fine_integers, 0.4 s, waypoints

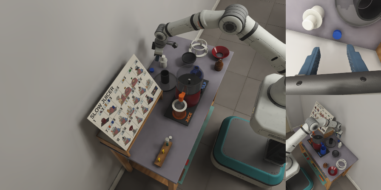R 783 -33 181, 22 -6 -97, -26 96 -12, 48. Camera 349 774 1177, 33 -43 -84, -89 -45 -12
78310,-3347,18063,-4115,29020,-1391,4842

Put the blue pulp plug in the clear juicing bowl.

83487,-2776,5749,-4620,28969,445,4841
